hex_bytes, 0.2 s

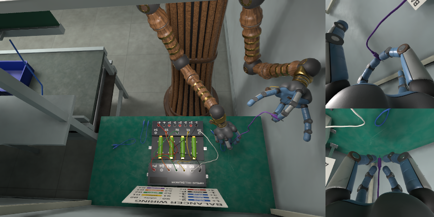R 297 1286 294, 37 82 -44, 92 -38 6, 34, tips 0 -26 177, 26 0 177, 0 27 177, -26 0 177. L 365 764 261, -61 0 -79, -7 100 5, 4, tips 0 12 161, 115 0 177, 0 -12 161, -116 0 177. Base. Camera 1466, -9 92 39, 99 10 0

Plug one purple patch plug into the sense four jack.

800800800800800800D7680081D8047E48008008007DB7FE81C8008007FC8017FF800800800FFF800800800800800800800800800800800800800800800
